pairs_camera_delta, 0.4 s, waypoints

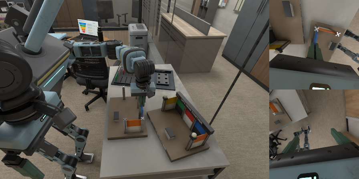R -188 130 320, 0 77 64, -9 64 -77, 110. L 36 73 704, -1 78 63, -100 5 -7, 3. Base. Camera 699, 1 -77 -63

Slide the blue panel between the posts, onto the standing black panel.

R: position x=+0 y=+0 z=+0 | L: position x=+1 y=+5 z=+7 grip=-3
